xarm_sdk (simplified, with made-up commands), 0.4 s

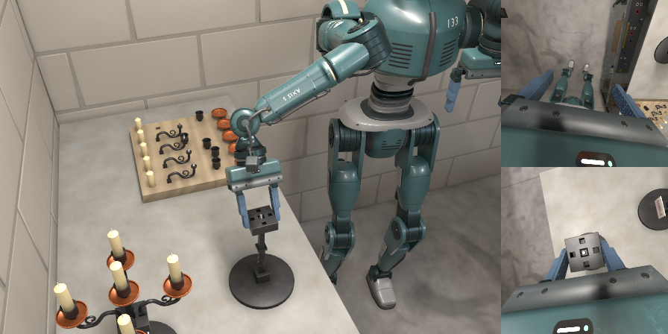R 528 -484 1077, 50 10 -86, 21 -98 1, 58. L 417 -4 1257, 0 0 -100, 0 -100 0, 110. Base. Camera 1214 -563 1780, -77 7 -63, 10 99 -2
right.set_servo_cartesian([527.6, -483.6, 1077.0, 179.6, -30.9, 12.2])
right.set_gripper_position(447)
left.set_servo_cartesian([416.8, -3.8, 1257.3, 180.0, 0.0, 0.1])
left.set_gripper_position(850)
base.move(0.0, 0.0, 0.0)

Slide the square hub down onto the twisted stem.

right.set_servo_cartesian([526.8, -483.7, 1040.9, 180.2, -31.0, 12.0])
right.set_gripper_position(370)
left.set_servo_cartesian([416.7, -3.7, 1257.3, 180.0, 0.0, 0.1])
